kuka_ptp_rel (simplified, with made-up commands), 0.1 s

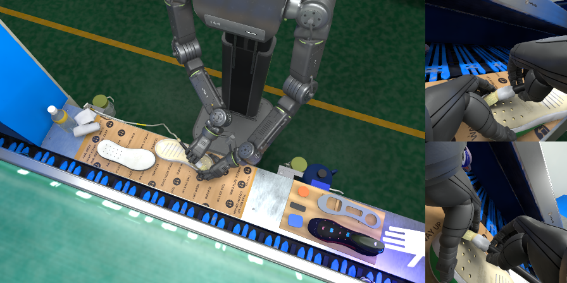R joints 4 -1 -47 79 -58 -69 69, 452 -34 60, 29 -33 -90, 93 -12 35, 10, tips 11 28 105, 17 51 105, 3 49 105, -10 47 102, -23 47 92. L joints 8 11 -29 67 80 -31 -18, 450 4 26, -14 -75 -65, -98 18 -1, 70, tips 13 2 105, 18 -80 106, 3 -81 106, -10 -80 102, -23 -78 91. Torso joints 853. Base. Camera 781 188 1252, -33 -14 -93, -34 94 -2

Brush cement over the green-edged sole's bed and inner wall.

R: PTP_REL {A1 -0.32, A2 0.23, A3 -0.38, A4 0.35, A5 -0.07, A6 0.48, A7 -0.02}
R: GRIP(0.0)
L: GRIP(55.2)
